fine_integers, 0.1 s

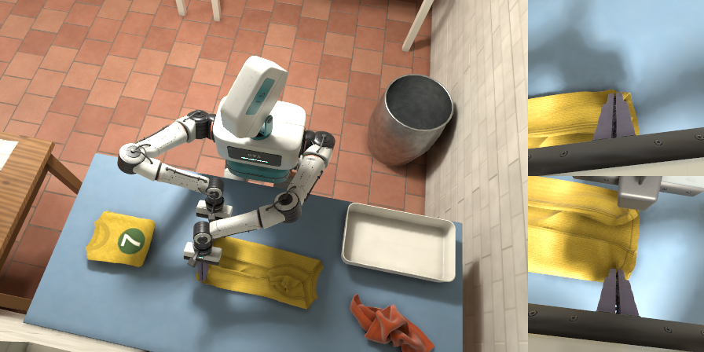R 419 -111 20, 44 0 -90, 0 -100 0, 3. L 580 -113 20, 43 -1 -90, 1 -100 1, 3. Base. Camera 785 152 1536, -40 -7 -91, -19 98 1
41852,-11080,1967,30580,-71,7102,275,58021,-11302,1964,30583,141,6831,275,0,0,0

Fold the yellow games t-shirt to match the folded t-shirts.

41955,-11049,1671,30582,-55,7024,560,58062,-11153,1574,30642,161,6791,138,-5,-1,0
